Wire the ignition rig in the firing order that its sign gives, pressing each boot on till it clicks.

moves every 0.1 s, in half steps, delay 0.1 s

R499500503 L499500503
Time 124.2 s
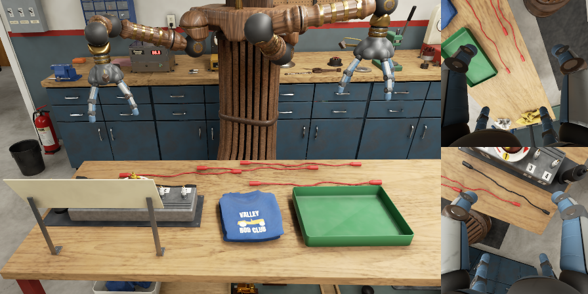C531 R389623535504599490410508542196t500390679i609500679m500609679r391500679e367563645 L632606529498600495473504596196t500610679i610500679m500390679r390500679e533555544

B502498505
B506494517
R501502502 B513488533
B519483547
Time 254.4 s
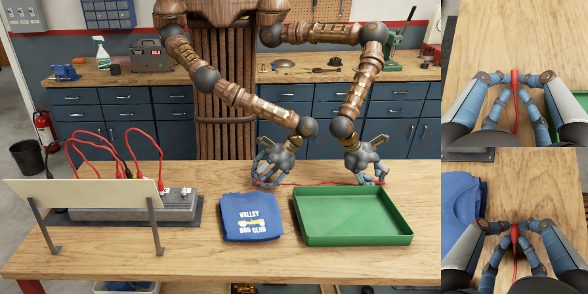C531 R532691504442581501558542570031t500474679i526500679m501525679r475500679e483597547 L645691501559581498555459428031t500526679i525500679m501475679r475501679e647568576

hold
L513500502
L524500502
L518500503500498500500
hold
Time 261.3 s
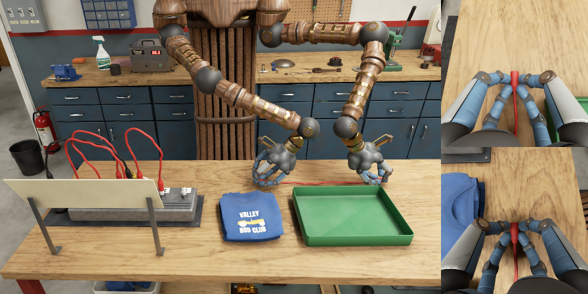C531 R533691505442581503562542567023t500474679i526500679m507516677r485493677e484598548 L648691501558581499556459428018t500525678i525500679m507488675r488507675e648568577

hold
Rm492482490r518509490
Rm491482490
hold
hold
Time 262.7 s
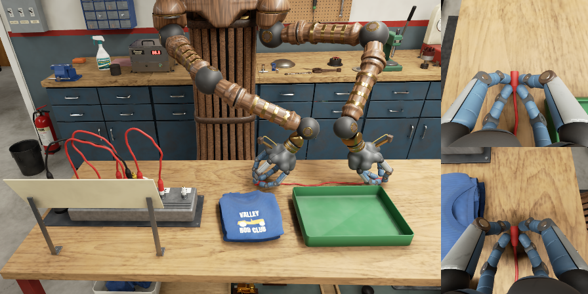C531 R533691505442581503562542567029t500474679i526500679m507523676r478493676e484598548 L649691501559581499556459428018t500525678i525500679m507488675r488507675e648568577

Rm496503501r496504501
Rm494499502r500505502
Rr503504503
Rm497498501r503503502
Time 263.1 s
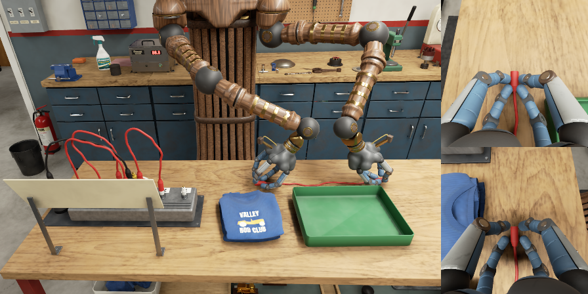C531 R533691505442581503562542567033t500474679i526500679m503527678r473497678e484598548 L649691501559581499556459428018t500525678i525500679m507488675r488507675e648568577

hold
Rm499499500r501501500
hold
hold
Rm499504500r495501500
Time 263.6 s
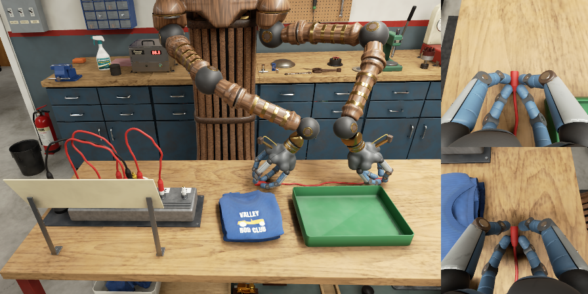C531 R533691505442581503562542567032t500474679i526500679m501525679r475499679e484598548 L648691501559581499556459428018t500525678i525500679m507488675r488507675e648568577

Rm499506500
hold
Rm500502500
hold
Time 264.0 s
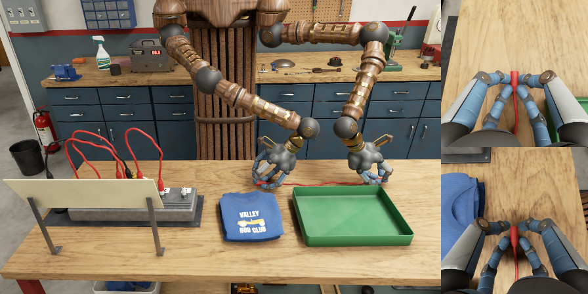C531 R533691505442581503562542567037t500474679i526500679m500530679r470500679e484598548 L648691501559581499556459428018t500525678i525500679m507488675r488507675e648568577

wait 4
R506500506500498500500
R514500504500496500500
R510500506
hold
hold
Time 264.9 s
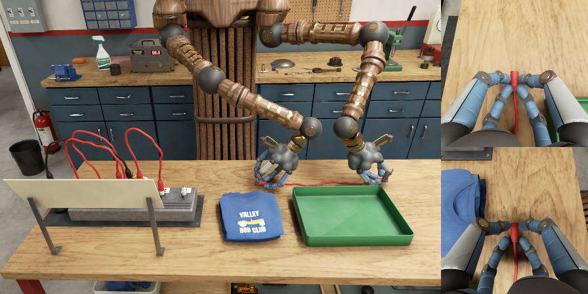C531 R535691504441581502560542568037t500474679i526500679m500530679r470500679e487598549 L649691501559581499556459428018t500525678i525500679m507488675r488507675e648568577

hold
hold
Rm500490500r510500500
Rm500487498r514500497
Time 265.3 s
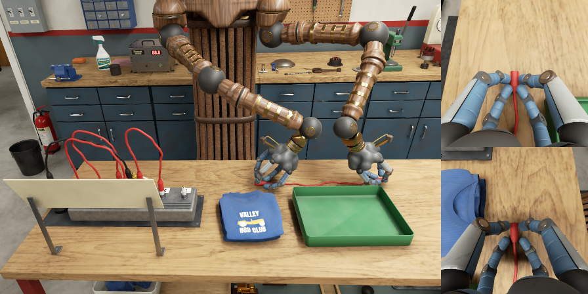C531 R535691505441581502560542568037t500474679i526500679m500530679r470500679e487598549 L648691501559581499556459428018t500525678i525500679m507488675r488507675e648568577

Rm500486496r515500495
Rm500483493r518500492
Rm498483492r519502490
Rr519505489
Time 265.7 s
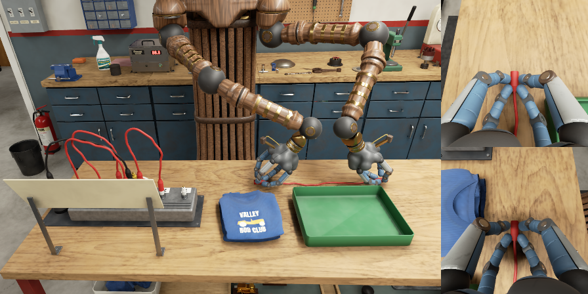C531 R535691505441581502560542568024t500474679i526500679m504518677r484496677e487598549 L648691501559581499556459428018t500525678i525500679m507488675r488507675e648568577

Rm494488494r515508491
Rr512509492
Rr510509494
Rm492487493
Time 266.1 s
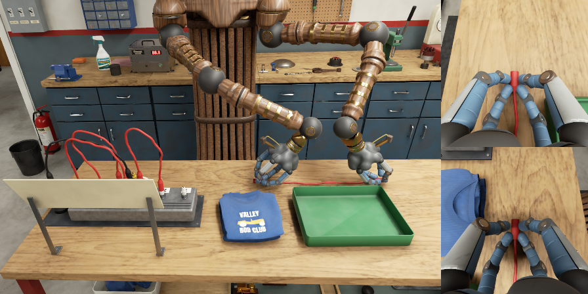C531 R535691505441581502560542568024t500474679i526500679m506517677r488495675e487598549 L648691501558581499556459428018t500525678i525500679m507488675r488507675e648568577

hold
hold
Rm493482491r516507492
hold
hold
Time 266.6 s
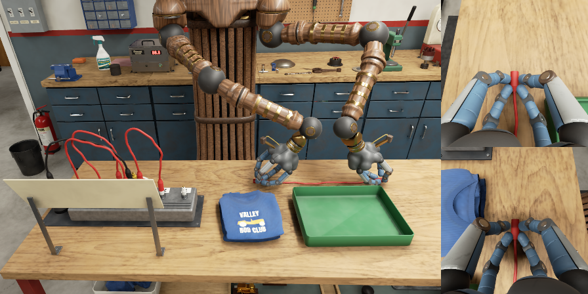C531 R535691505441581502560542568023t500474679i526500679m506517677r488495675e487598549 L648691501558581499556459428018t500525678i525500679m507488675r488507675e648568577

Rm491484491r514509492
hold
hold
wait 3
R489482504499500498500 L494480501498500501500
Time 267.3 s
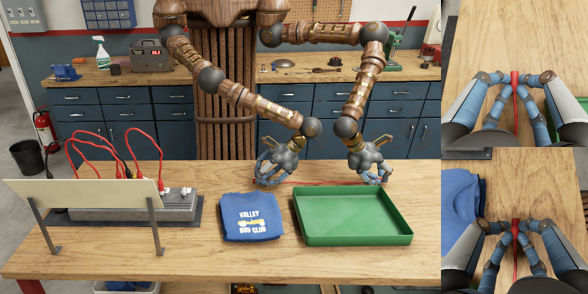C531 R535691505441581502560542568022t500474679i526500679m507515677r489494675e487598549 L648691501558581499556459428018t500525678i525500679m507488675r488507675e648568577

R481462504498502497500 L487462501497498502500
R467450503492508491500 L472452500493492508500
R453448506488512486500e419464463 L456452500487488514500
R434446506486516483500e398460459 L439452498485486518500
